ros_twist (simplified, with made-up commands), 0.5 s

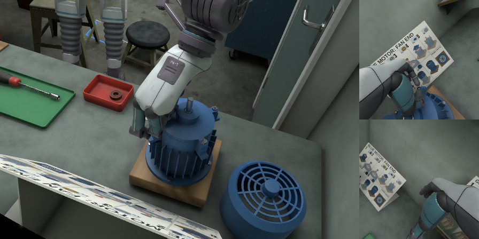R 683 -70 364, 0 0 -100, 100 0 0, 119, tips 21 -14 152, 30 130 154, 6 130 155. L 722 326 181, -7 4 -100, -86 51 8, 5, tips 25 -41 134, 27 -76 137, 9 -56 79. Base. Camera 1102 328 621, -68 6 -73, -4 99 12

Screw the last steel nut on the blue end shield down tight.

right_twist: {linear: {x: 0.000, y: 0.000, z: 0.000}, angular: {x: 0.00, y: 0.00, z: 0.00}}
right_gripper: {position: 0.119}
right_thumb: {thumb_x: 0.000, thumb_y: 0.000, thumb_z: 0.000}
right_index: {index_x: 0.000, index_y: 0.000, index_z: 0.000}
right_middle: {middle_x: 0.000, middle_y: 0.000, middle_z: 0.000}
left_twist: {linear: {x: -0.002, y: 0.001, z: 0.007}, angular: {x: 0.00, y: -0.06, z: 1.13}}
left_gripper: {position: 0.003}
left_thumb: {thumb_x: 0.000, thumb_y: -0.004, thumb_z: -0.002}
left_index: {index_x: -0.002, index_y: 0.002, index_z: -0.002}
left_middle: {middle_x: 0.000, middle_y: 0.001, middle_z: 0.022}
cmd_vel: {linear: {x: 0.000, y: 0.000}, angular: {z: 0.000}}
